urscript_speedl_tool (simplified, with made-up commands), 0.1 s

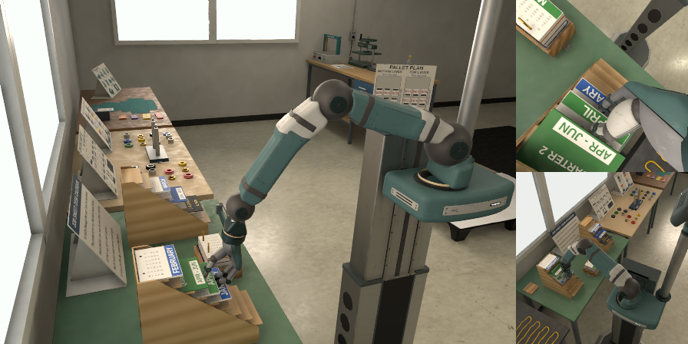R -118 733 995, -73 66 -18, 63 75 19, 15, tips 15 32 124, 21 61 126, 4 62 125. Base. Camera 1750, 1 38 92, 100 -2 0

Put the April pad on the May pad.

speedl(in_tool([0.000, 0.000, 0.000, 0.00, 0.00, 0.00]), a=5)
rq_move(233)
set_thumb([0.000, 0.042, 0.000])
set_index([0.000, -0.060, -0.010])
set_middle([0.000, -0.051, 0.000])
set_base([0.000, 0.000, 0.00])
